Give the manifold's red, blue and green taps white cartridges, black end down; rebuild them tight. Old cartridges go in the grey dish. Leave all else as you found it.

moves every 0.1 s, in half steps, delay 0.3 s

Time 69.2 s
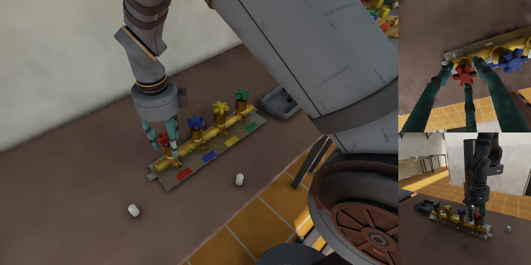C547 R468612344500600500539500592058e496496315

R500500500500390500500
R501500502500388500500
R501500502500390500500
R500500500497390499500
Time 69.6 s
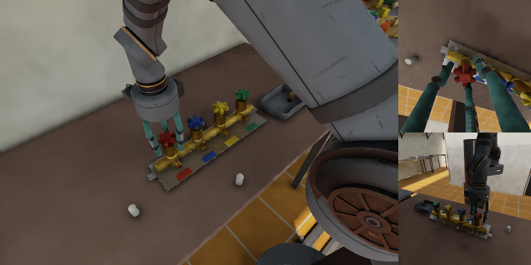C547 R468612344500600500465500594058e496495316

R500500500497390499500
R500500500500388500500
R500500500500388500500
R500500500500390500500
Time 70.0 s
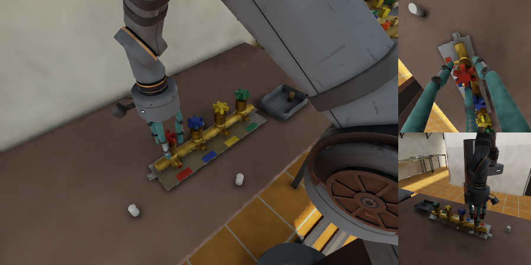C547 R468612345500600500407500537058e496494318

R500500500498390501500
R500500500498390501500
R500500500500390500500
R500500500500388500500
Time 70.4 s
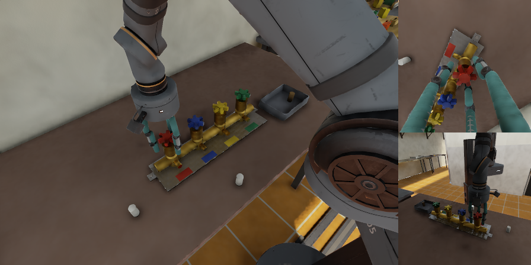C547 R468612345500600501410500456058e496493320

R500500500499390498500
R500500500499390498500
R500500500500390500500
R500500500500390500500
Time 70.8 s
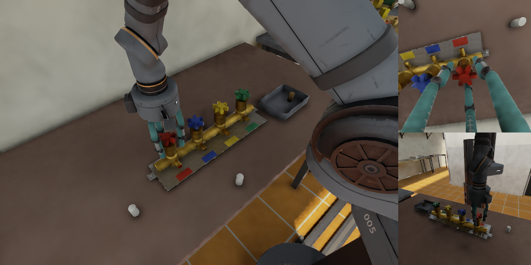C547 R468612345500600500472500404058e497492322

R500500500500390500500
R500500500500390500500
R500500500499392498500
R500500500499398498500
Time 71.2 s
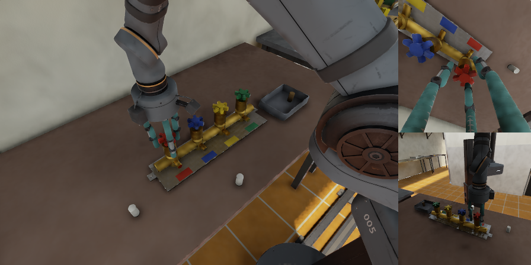C547 R468612345500600501552500414058e498492323

R500502500498414501500
R500500500498448501500
R500500500500482500500
hold
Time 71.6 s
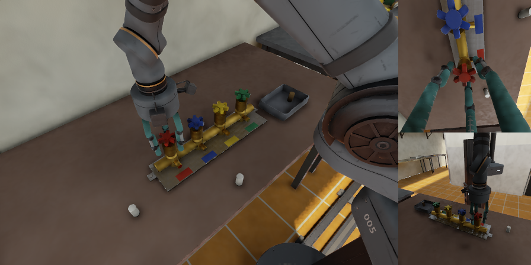C547 R468612345500600500598500478058e499492324

hold
R500500500500500500460
R501500502500500500460
R500500500500500500460
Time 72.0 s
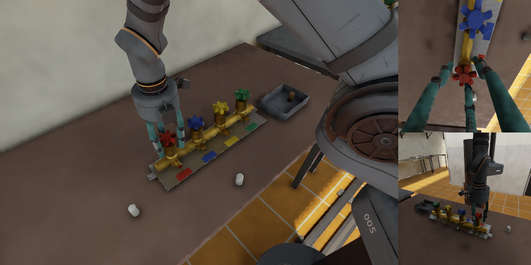C547 R468612344500600500600500501058e499492325

R500500500500500500460
R500500500500500500460
R500500500500502500460
hold
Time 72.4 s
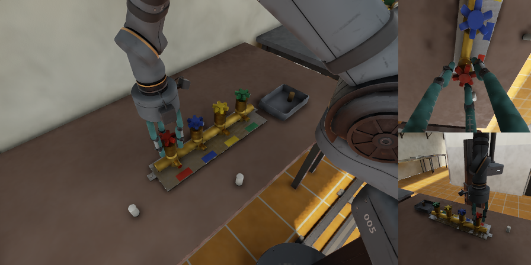C547 R468612345500600500600500501047e499492325

R500500500500500500500
R500500500500506500500
R500500500500536500500
R500500500500570500500
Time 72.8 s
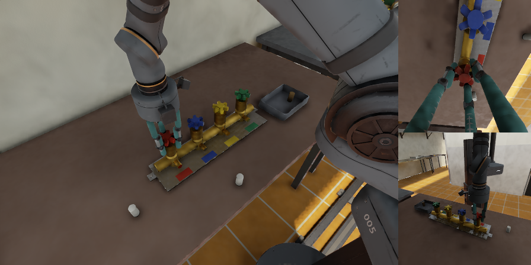C547 R468612345500600500600500501039e499492325

R500500500500594500500
R500500500500606500500
R500500500500612500500
R500500500500612500500
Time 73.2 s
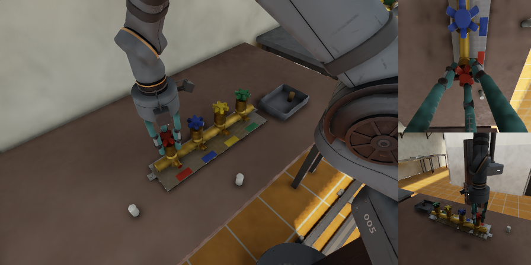C547 R468612345500600500597500474039e499492325

R500500500500610500500
R500500500500610500500
R500500500500610500500
R500500500500612500500
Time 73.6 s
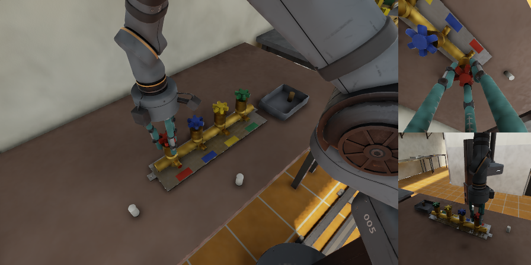C547 R468612345500600500548500412039e498492323

R500500500500612500500
R500500500502610499500
R500500500502610499500
R500500500500612500500
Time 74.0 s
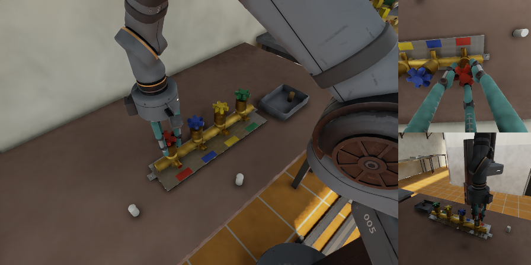C547 R468613345500600500467500406039e497493322

R499500498500610500500
R499500498502610499500
R499500498502610499500
R500500500500612500500
